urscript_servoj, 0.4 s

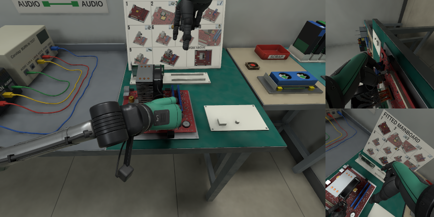R joints 115 27 -83 72 87 -78 40, 642 -61 213, -20 14 -97, 97 17 -18, 67, tips 15 -8 124, 15 103 125, 6 44 74, -10 41 66, -21 39 60. L joints 65 42 -69 128 28 -54 -21, 503 -18 51, 77 1 -64, -1 100 1, 1, tips 15 -35 124, 16 -56 126, 7 -45 63, -10 -43 56, -22 -41 51. Torso joints 162. Base. Camera 190 -2 403, 70 -2 -72, -2 -100 1
servoj([2.0100, 0.4771, -1.4423, 1.2583, 1.5204, -1.3699, 0.7014]) # right
rq_move(78) # right
set_thumb([0.015, -0.008, 0.124]) # right
set_index([0.015, 0.103, 0.125]) # right
set_middle([0.006, 0.044, 0.074]) # right
set_ring([-0.010, 0.041, 0.066]) # right
set_little([-0.021, 0.039, 0.060]) # right
servoj([1.1417, 0.7274, -1.1964, 2.2315, 0.4898, -0.9490, -0.3711]) # left
rq_move(253) # left
set_thumb([0.015, -0.035, 0.124]) # left
set_index([0.016, -0.056, 0.126]) # left
set_middle([0.007, -0.045, 0.063]) # left
set_ring([-0.010, -0.043, 0.056]) # left
set_little([-0.022, -0.041, 0.051]) # left
set_torso([0.162])
set_base([0.000, 0.000, 0.0000])

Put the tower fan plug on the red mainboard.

servoj([2.0150, 0.4781, -1.4403, 1.2601, 1.5215, -1.3735, 0.7023]) # right
rq_move(77) # right
set_thumb([0.015, -0.009, 0.124]) # right
set_ring([-0.010, 0.041, 0.065]) # right
set_little([-0.022, 0.039, 0.059]) # right
servoj([1.2523, 0.6784, -1.2570, 2.1976, 0.5790, -1.0639, -0.4403]) # left
rq_move(255) # left
set_thumb([0.016, -0.044, 0.121]) # left
set_index([0.017, -0.046, 0.122]) # left
set_middle([0.006, -0.045, 0.063]) # left
set_ring([-0.010, -0.042, 0.056]) # left
set_little([-0.021, -0.041, 0.051]) # left
set_torso([0.160])
set_base([0.000, 0.000, 0.0002])
